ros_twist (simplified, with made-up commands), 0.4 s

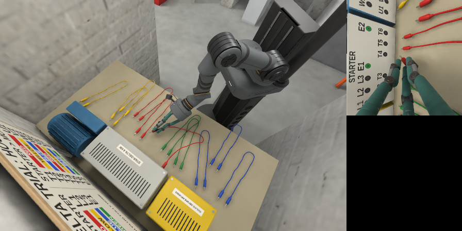R 575 209 64, 80 19 -58, -8 -91 -41, 16. Base. Camera 586 518 831, -13 -43 -90, -97 25 3

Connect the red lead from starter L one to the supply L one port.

twist: {linear: {x: -0.006, y: 0.014, z: 0.047}, angular: {x: 0.00, y: -0.02, z: 0.05}}
gripper: {position: 0.000}
cmd_vel: {linear: {x: 0.000, y: 0.000}, angular: {z: 0.000}}
